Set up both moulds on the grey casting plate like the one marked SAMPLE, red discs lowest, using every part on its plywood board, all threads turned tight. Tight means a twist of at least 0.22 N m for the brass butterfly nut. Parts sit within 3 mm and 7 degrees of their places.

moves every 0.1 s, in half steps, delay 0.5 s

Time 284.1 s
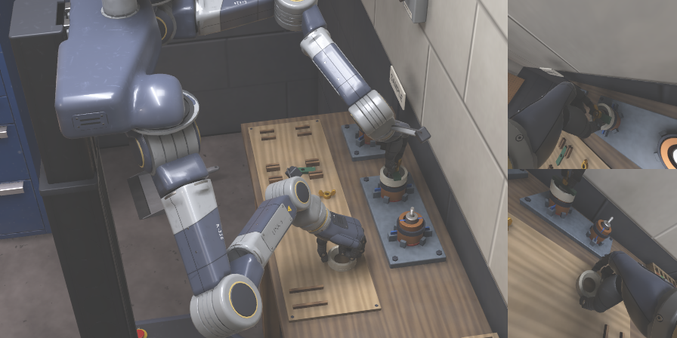C540 R534818561499600505599500514036t516512625i515582625m506545565r490542557l479541552e479763481 L566797610499600501441500419012t517472624i515434625m506456574r491460566l478461559e513716650

L499498501500520500500
L499498501500532500500
L497498500500542500500t495498499i501503499e491486534
L497498500500536500500
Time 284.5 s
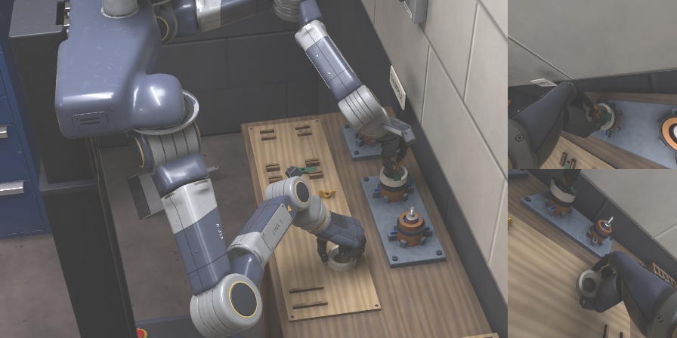C540 R534818561499600505599500514036t516512625i515582625m506545565r490542557l479541552e479763481 L566797610500600501429500430011t516471625i515434626m506456574r491460566l478461559e512714654

L499496499499526499500
L499496499499520499500i501504500
L499496499500518500500
L499498499500518500500t494498500e495494513
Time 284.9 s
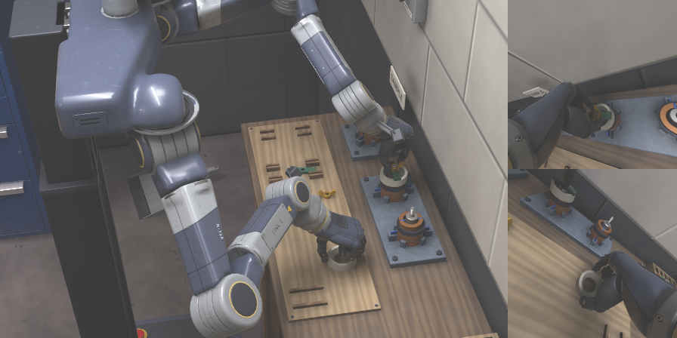C540 R534818561499600505599500514036t516512625i515582625m506545565r490542557l479541552e479763481 L565797610500600501415500448012t516472624i515434625m506456574r491460566l478461559e511712659

L499498499499518499500i501505499
L499498499499518499500t494497500
L499498499500518500500
L497498500500518500500t495497499
